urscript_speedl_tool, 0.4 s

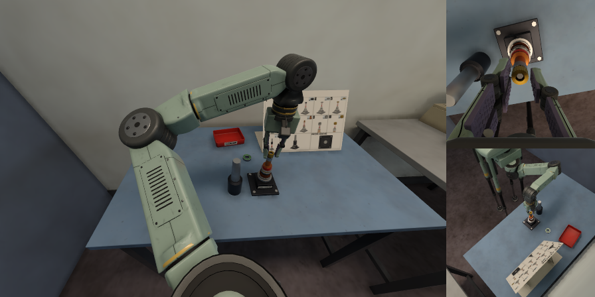R 165 340 373, 0 100 0, 98 0 -17, 26. Base. Camera 1329, 0 66 75, 100 0 0

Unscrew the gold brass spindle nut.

speedl(in_tool([0.000, -0.001, -0.002, 0.00, 0.01, -1.59]), a=5)
rq_move(255)
set_base([0.000, 0.000, 0.000])
